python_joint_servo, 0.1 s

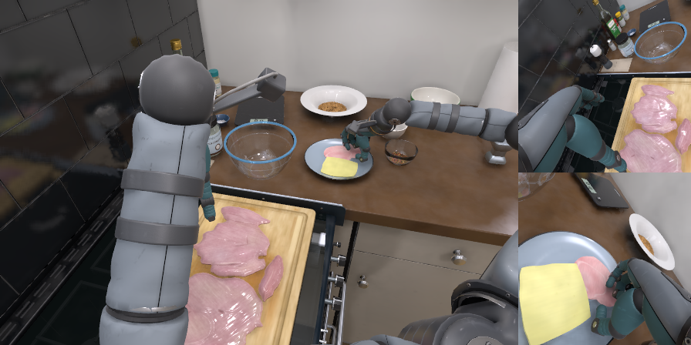R joints 79 41 -81 82 -128 65 -127, 593 -195 11, 1 0 -100, 99 -11 1, 19, tips 17 23 106, 17 70 108, 6 44 74, -10 40 66, -22 39 60. L joints 113 72 -65 103 88 -103 30, 406 317 279, 0 0 -100, -100 0 0, 96, tips 15 12 123, 21 -106 124, 4 -106 125, -13 -107 122, -28 -104 102. Torso joints 727. Camera 47 389 594, 69 -34 -64, -48 -87 -5
right.servo_j([1.371, 0.717, -1.409, 1.427, -2.234, 1.138, -2.225])
right.gripper.move(0.019)
right.move_thumb(0.017, 0.023, 0.106)
right.move_index(0.017, 0.070, 0.108)
right.move_middle(0.006, 0.044, 0.074)
right.move_ring(-0.010, 0.040, 0.066)
right.move_little(-0.022, 0.039, 0.060)
left.servo_j([1.976, 1.256, -1.130, 1.790, 1.542, -1.793, 0.515])
left.gripper.move(0.096)
left.move_thumb(0.015, 0.012, 0.123)
left.move_index(0.021, -0.106, 0.124)
left.move_middle(0.004, -0.106, 0.125)
left.move_ring(-0.013, -0.107, 0.122)
left.move_little(-0.028, -0.104, 0.102)
torso.move(0.727)

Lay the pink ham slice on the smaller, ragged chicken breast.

right.servo_j([1.356, 0.715, -1.414, 1.424, -2.247, 1.121, -2.218])
right.move_middle(0.006, 0.043, 0.075)
right.move_ring(-0.010, 0.040, 0.067)
right.move_little(-0.021, 0.038, 0.059)
